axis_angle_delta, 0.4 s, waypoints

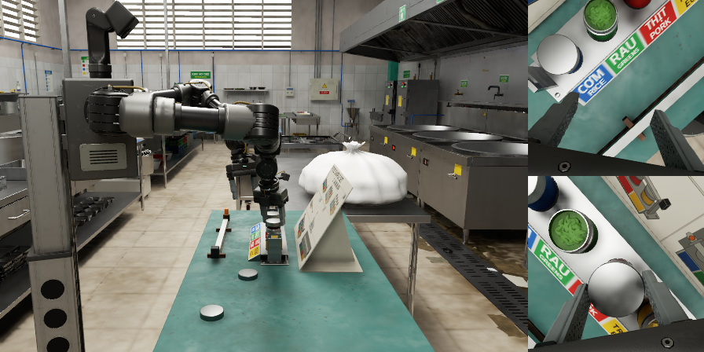R 584 -49 99, 20 17 -96, 65 -76 0, 57. L 537 135 152, 7 -25 -97, -96 -26 0, 80. Base. Camera 58 -1423 543, 33 92 -19, 94 -33 0

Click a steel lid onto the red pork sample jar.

right position: 0.0 0.1 -1.0; rotation: -0.29 0.96 0.05 0.1; gripper: 4.7
left position: 0.0 0.0 0.0; rotation: 0.01 -0.55 -0.84 0.1
base: 0.0 0.0 0.0
